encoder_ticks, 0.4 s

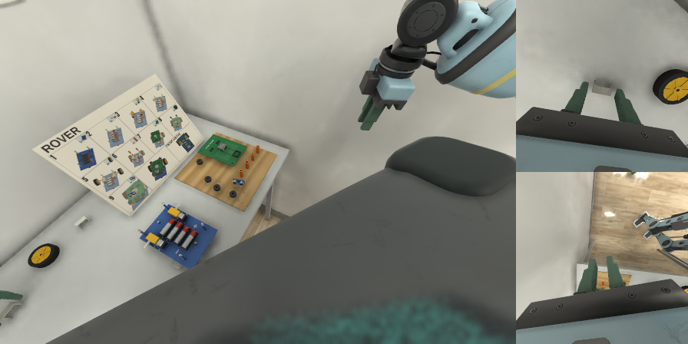R joints 69 85 -34 121 95 -105 -22, 355 -438 1067, 0 0 -100, -84 55 0, 19. L joints 68 70 -72 82 -101 67 64, 439 523 782, 1 0 -100, 78 -63 0, 49. Torso joints 464. Base. Camera 142 -34 1372, 52 -27 -81, -46 -89 0
2829,3014,1665,3422,3131,851,1797,19,2824,2839,1224,2979,896,2809,2771,49,464,0,0,2048

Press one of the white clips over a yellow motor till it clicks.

2829,3014,1665,3422,3131,851,1798,19,2823,2840,1225,2976,898,2808,2768,23,464,0,0,2048
